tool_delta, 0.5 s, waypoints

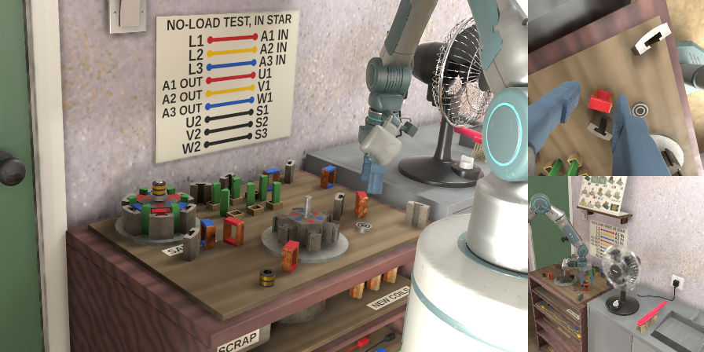R 272 517 1412, 0 100 1, 6 1 -100, 50. Camera 604, 2 34 94, 100 -6 0

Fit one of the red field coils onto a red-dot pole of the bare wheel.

R500497533499501499500
